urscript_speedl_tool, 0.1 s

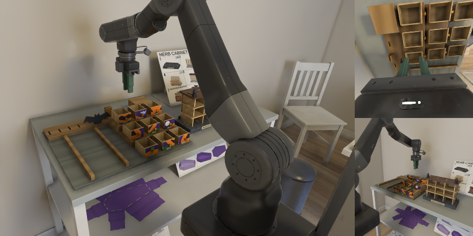R -179 359 950, 1 100 0, 62 0 -79, 28. Base. Camera 547, 3 45 89, 100 -7 0

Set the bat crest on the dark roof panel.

speedl(in_tool([-0.196, -0.082, 0.112, 0.00, 0.00, 0.00]), a=5)
rq_move(191)
set_base([0.000, 0.000, 0.00])
